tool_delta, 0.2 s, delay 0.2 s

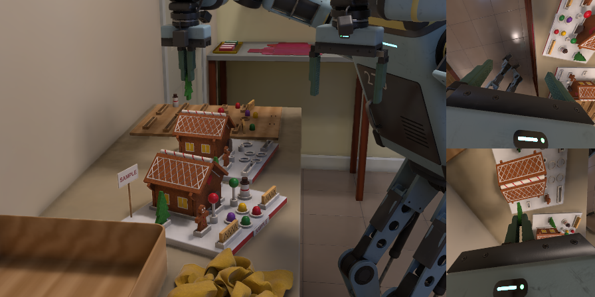R -90 266 1268, 0 100 0, 95 0 -32, 7. L 224 236 956, 0 100 0, -85 0 52, 110. Base. Camera 501, 0 34 94, 100 1 0

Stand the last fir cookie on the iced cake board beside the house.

R453526556500499501501 L500500500 B500500500
